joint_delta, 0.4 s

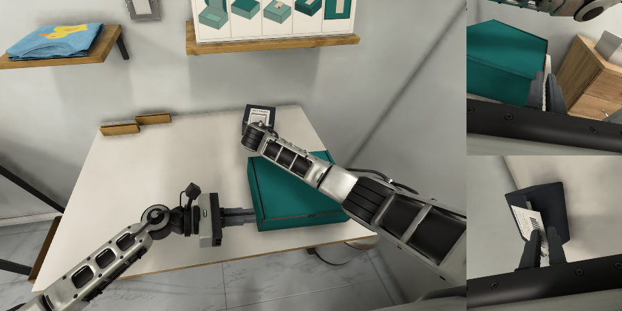R joints 39 15 -53 68 -13 -60 -16, 640 -173 857, 78 -26 -56, -53 18 -83, 12. L joints 10 26 -50 98 -72 42 -82, 304 -77 890, -1 -99 -14, -99 -1 11, 6. Torso joints 479. Base. Head -8 50. Camera 116 -11 1347, 64 -9 -77, -14 -99 0

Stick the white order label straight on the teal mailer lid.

R500500500499499501501495 L501500500499500500500502
